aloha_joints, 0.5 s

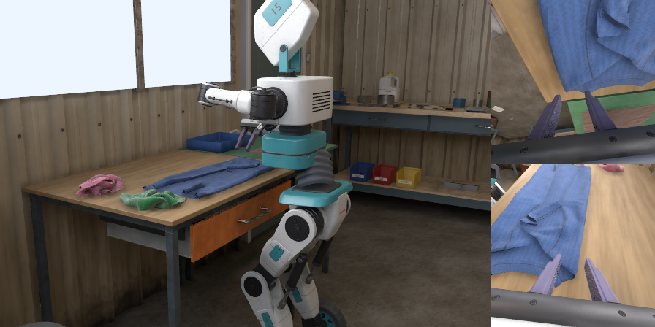R joints 97 68 -117 84 -36 66 -95, 461 -285 861, -1 71 -70, 100 1 0, 49. L joints 94 -14 -104 100 -105 46 32, 246 -265 859, -1 -53 -85, 100 0 -1, 49. Torso joints 314. Base. Camera -779 1701 1303, 51 -83 -22, -85 -52 0
[1.643, -0.249, -1.808, 1.747, -1.839, 0.806, 0.563, 0.38, 1.687, 1.179, -2.042, 1.461, -0.624, 1.151, -1.664, 0.38, 0.314, 0.000, 0.000, 0.000]

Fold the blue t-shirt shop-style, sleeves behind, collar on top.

[1.623, -0.288, -1.812, 1.699, -1.855, 0.796, 0.564, 0.38, 1.673, 1.174, -2.040, 1.446, -0.611, 1.155, -1.678, 0.38, 0.314, 0.000, 0.000, 0.000]
